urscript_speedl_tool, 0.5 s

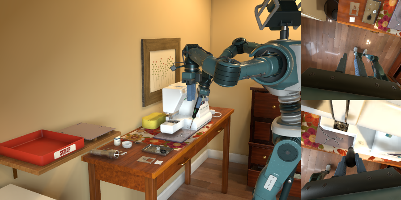R 284 431 1836, -24 95 18, 7 -17 98, 25. L 180 284 1356, 0 100 0, 51 0 86, 23. Base. Camera 1382, 0 21 98, 100 2 0

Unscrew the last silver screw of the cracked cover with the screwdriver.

speedl(in_tool([0.001, 0.001, -0.008, 0.00, -0.01, -0.81]), a=5) # right
rq_move(254) # right
speedl(in_tool([0.000, 0.000, 0.000, 0.00, 0.00, 0.00]), a=5) # left
rq_move(201) # left
set_base([0.000, 0.000, 0.000])
